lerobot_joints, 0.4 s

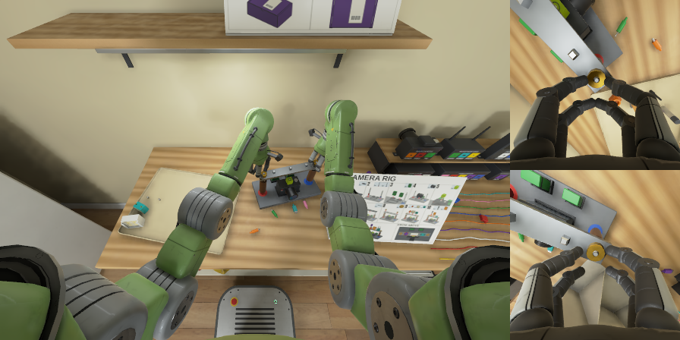R joints 8 25 40 52 110 159 151, 603 -277 1017, -1 -1 -100, 65 -76 0, 32, tips 18 -24 146, 18 24 146, -18 25 147, -18 -25 147. L joints -23 17 71 16 49 -130 44, 564 -19 1016, 0 -3 -100, -89 46 -1, 21, tips 18 20 146, 18 -17 146, -18 -5 141, -18 6 142. Torso joints 771. Base. Head 0 52. Camera 109 -1 1610, 61 0 -79, 0 -100 0
{"right_j1.pos": 8.3, "right_j2.pos": 24.8, "right_j3.pos": 40.1, "right_j4.pos": 51.7, "right_j5.pos": 109.7, "right_j6.pos": 158.9, "right_j7.pos": 151.1, "right_grip.pos": 26, "right_thumb_x.pos": 18.0, "right_thumb_y.pos": -24.5, "right_thumb_z.pos": 145.8, "right_index_x.pos": 18.4, "right_index_y.pos": 23.9, "right_index_z.pos": 146.3, "right_middle_x.pos": -18.4, "right_middle_y.pos": 24.6, "right_middle_z.pos": 146.8, "right_ring_x.pos": -18.4, "right_ring_y.pos": -24.6, "right_ring_z.pos": 146.8, "left_j1.pos": -23.5, "left_j2.pos": 17.2, "left_j3.pos": 71.1, "left_j4.pos": 16.2, "left_j5.pos": 48.7, "left_j6.pos": -130.4, "left_j7.pos": 43.6, "left_grip.pos": 16, "left_thumb_x.pos": 18.4, "left_thumb_y.pos": 19.5, "left_thumb_z.pos": 146.1, "left_index_x.pos": 18.4, "left_index_y.pos": -17.1, "left_index_z.pos": 146.3, "left_middle_x.pos": -18.4, "left_middle_y.pos": -5.1, "left_middle_z.pos": 141.2, "left_ring_x.pos": -18.4, "left_ring_y.pos": 6.3, "left_ring_z.pos": 141.7, "t1.pos": 770.7, "forward.pos": 0.0, "left.pos": 0.0, "turn_left.pos": 0.0, "pan.pos": 0.0, "tilt.pos": 52.1}

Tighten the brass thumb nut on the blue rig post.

{"right_j1.pos": 8.4, "right_j2.pos": 24.8, "right_j3.pos": 40.1, "right_j4.pos": 51.6, "right_j5.pos": 109.7, "right_j6.pos": 158.9, "right_j7.pos": 151.0, "right_grip.pos": 26, "right_thumb_x.pos": 18.0, "right_thumb_y.pos": -24.5, "right_thumb_z.pos": 146.9, "right_index_x.pos": 18.4, "right_index_y.pos": 24.5, "right_index_z.pos": 146.7, "right_middle_x.pos": -18.4, "right_middle_y.pos": 24.8, "right_middle_z.pos": 147.0, "right_ring_x.pos": -18.4, "right_ring_y.pos": -25.0, "right_ring_z.pos": 146.9, "left_j1.pos": -23.7, "left_j2.pos": 19.1, "left_j3.pos": 68.4, "left_j4.pos": 17.2, "left_j5.pos": 49.3, "left_j6.pos": -131.5, "left_j7.pos": 33.8, "left_grip.pos": 2, "left_thumb_x.pos": 18.4, "left_thumb_y.pos": -15.2, "left_thumb_z.pos": 126.8, "left_index_x.pos": 18.4, "left_index_y.pos": 27.5, "left_index_z.pos": 115.9, "left_middle_x.pos": -18.4, "left_middle_y.pos": 25.6, "left_middle_z.pos": 120.2, "left_ring_x.pos": -18.4, "left_ring_y.pos": -24.6, "left_ring_z.pos": 120.8, "t1.pos": 770.7, "forward.pos": 0.0, "left.pos": 0.0, "turn_left.pos": 0.0, "pan.pos": 0.1, "tilt.pos": 52.1}
